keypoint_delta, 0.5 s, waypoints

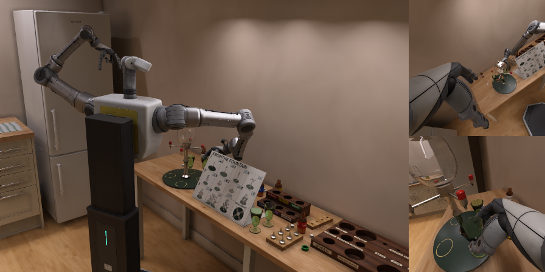R 36 831 2114, -67 70 -23, -33 0 94, 47, tips 13 18 134, 25 81 136, 6 80 135, -11 46 60. L -553 259 2124, 10 98 -15, -84 0 -55, 99, tips 9 6 133, 26 -109 135, 7 -109 135, -11 -44 72. Base. Camera 1782, 1 30 95, 100 -3 0

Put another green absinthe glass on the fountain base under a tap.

R471527522509501500508501467t499532492i498483497m500485496r500500500 L499500500496500497504500502t500501500i500500500m500500500r500500500
